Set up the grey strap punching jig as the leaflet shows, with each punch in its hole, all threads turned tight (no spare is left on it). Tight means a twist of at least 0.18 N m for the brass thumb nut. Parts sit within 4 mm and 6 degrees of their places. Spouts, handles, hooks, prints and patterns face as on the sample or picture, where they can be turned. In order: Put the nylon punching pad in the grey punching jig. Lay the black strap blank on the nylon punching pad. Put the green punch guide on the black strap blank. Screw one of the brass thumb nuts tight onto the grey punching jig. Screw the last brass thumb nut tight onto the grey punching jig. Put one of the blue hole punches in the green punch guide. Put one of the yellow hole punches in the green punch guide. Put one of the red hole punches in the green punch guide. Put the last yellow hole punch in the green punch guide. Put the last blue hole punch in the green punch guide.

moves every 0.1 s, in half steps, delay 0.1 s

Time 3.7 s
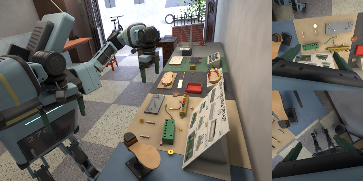C528 R428586365493600496430493429110e388540304 L508590450499600500563501578110e463547511

hold
B500501500
B499504501
B498507502
B498511504
B497515505
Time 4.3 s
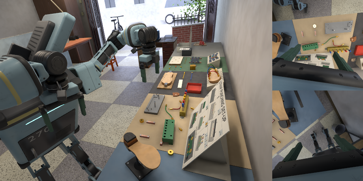C528 R429586367493600496430493429110e390540307 L509590452499600500563501578110e464547514

B496518505
B495521506
B494523507
B494526508
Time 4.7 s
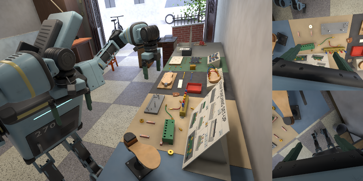C528 R434586375493600496431493428110e395540313 L512590461499600500562501579110e465547521

B493529509
B493531510
B492533511
B492535511
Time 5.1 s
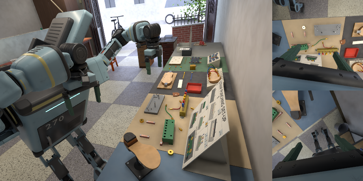C528 R441586390493600496433493426110e405540330 L516590479499600500559501581110e468547540

B492537511
B492537511
B491537512
B491538512
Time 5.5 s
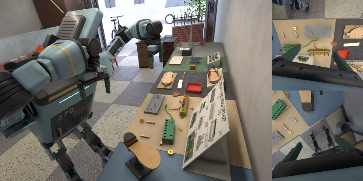C528 R449586408494600496436493423110e416540346 L521590499499600500556501583110e471547559

B491538512
B491537512
B491537511
B492536511
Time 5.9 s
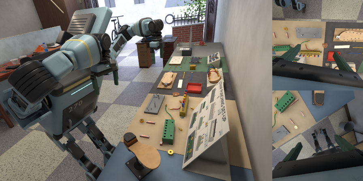C528 R456586425494600496439493421110e423540360 L525590518499600500553501585110e473547574

B492535511
B492533510
B493531509
B494528509
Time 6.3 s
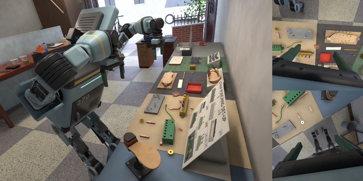C528 R463586444494600495442493419110e433540380 L528590540499600499550501586110e474547595

B494526508
B494523507
B495520506
B496517506
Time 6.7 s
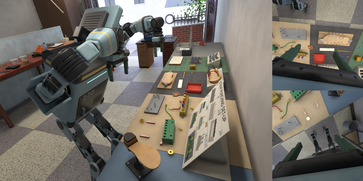C528 R467586457494600495444493418110e439540391 L530590554499600499548501588110e475547608

B497514505
B498510503
B499507502
hold
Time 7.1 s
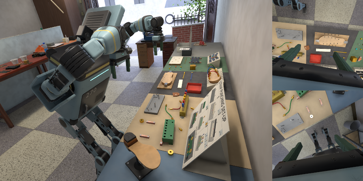C528 R469586463494600495445493417110e441540396 L531590562499600499547501588110e475547613

hold
hold
E500498
E500489
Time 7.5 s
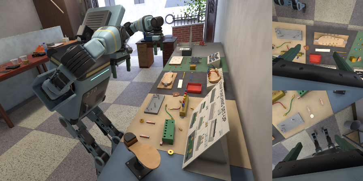C528 R469586464494600495445493417110e441540396 L531590562500600500547501588110e475547613

E500474
E500454
E500433
E500412
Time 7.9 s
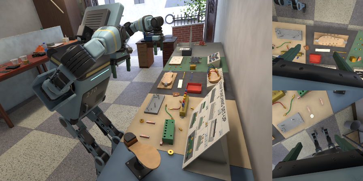C528 R469586464494600495445493417110e441540396 L531590562500600500547501588110e475547613

E500392
E500374
E500358
E500345
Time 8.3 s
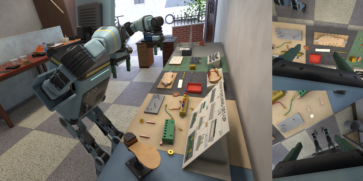C528 R469586464494600495445493417110e441540396 L531590562500600500547501588110e475547613

E451383
E392432
E345473
E323492
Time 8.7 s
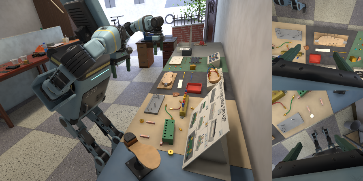C528 R469586464494600495445493417110e441540396 L531590562500600500547501588110e475547613

E316498
E336518
E394572
E448618
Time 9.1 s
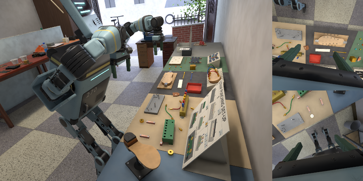C528 R469586464494600495445493417110e441540396 L531590562500600500547501588110e475547613

E483643
E495642
E499630
E500614
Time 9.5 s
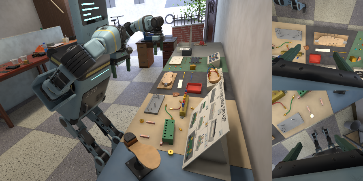C528 R469586464494600495445493417110e441540396 L531590562500600500547501588110e475547613

E500595
E500574
E500553
E500531
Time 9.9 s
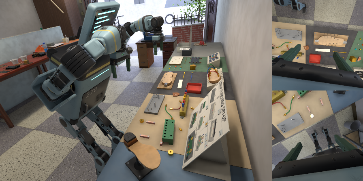C528 R469586464494600495445493417110e441540396 L531590562500600500547501588110e475547613

hold
hold
hold
hold
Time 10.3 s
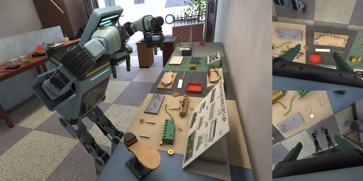C528 R469586464494600495445493417110e441540396 L531590562500600500547501588110e475547613

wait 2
R502510483500502500500 L511516501500510500460
R503522462501504498500 L524534504500520500460
R506536441503506495500 L534546506500528500460
R506546424503506495500 L537552507500534500464
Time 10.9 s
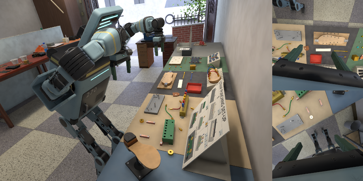C528 R469590458495600496443494418110e439544389 L534595563500600499556501583083e478551614

R506550416503508495500e459538428 L539556507500536500500
R507546422505508495500e457538434 L539554507500534500500
R505536439503506495500e465532451 L539556507502534500500
R504526458501504498500e476522469 L539558507501534498500
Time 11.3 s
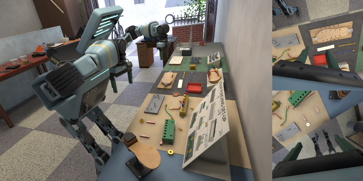C528 R471599443499600499439498421110e432551377 L542605564499600499574501568054e483555613

R503512479 L541556506500536498500
L541556508500536500500
L539554507500534500500
L538554505500534498500
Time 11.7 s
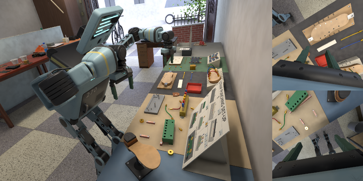C528 R471603437500600500437500422110e429554373 L552619566499600500590501543054e490559610

L538556505500536498500
L539554507500536500500
L541556506500534500500
L538556505500534498500
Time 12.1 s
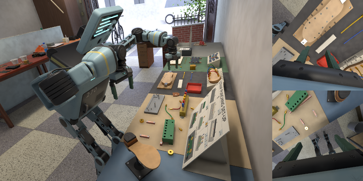C528 R471602437500600500437500422110e429554373 L559630567499600500598501520054e495560606

L538556505500536498500
L538556505500534500500
L536556505500534500500
L534556506500534498500
